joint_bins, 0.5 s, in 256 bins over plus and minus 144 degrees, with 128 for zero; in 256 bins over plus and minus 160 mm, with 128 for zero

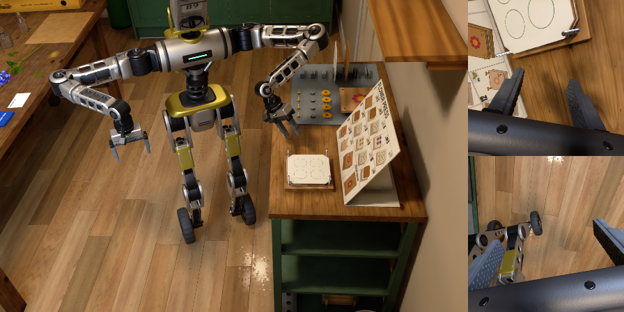R joints 92 89 -99 131 -94 85 -137, 299 -340 124, 0 0 -100, 0 -100 0, 110. L joints 105 51 -125 129 54 -85 27, 411 272 111, 40 38 -83, -71 -45 -54, 53. Torso joints 458. Base. Camera 1692 -298 1253, -72 18 -67, 31 95 -8

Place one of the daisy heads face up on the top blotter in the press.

128 128 128 128 128 128 128 255 128 159 131 129 136 136 91 122 129 128 128 128
